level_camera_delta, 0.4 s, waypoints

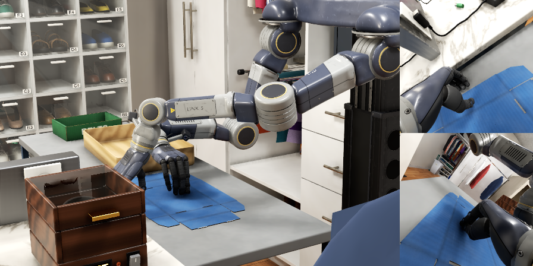R -56 594 1682, 22 87 -44, 42 -49 -77, 0, tips 13 48 120, 23 49 125, 3 52 124, -12 51 122, -28 53 110. L -184 585 1607, 19 95 23, 86 -28 42, 31, tips 15 -24 124, 21 -70 125, 4 -70 125, -12 -71 121, -28 -72 109. Base. Camera 1466, -1 25 97, 100 2 0

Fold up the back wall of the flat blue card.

R502514500503500499500t504523487i497485492m501491497r500500500l500500500 L514503508500500500501t500500500i500500500m500500500r500500500l500500500 B500500500
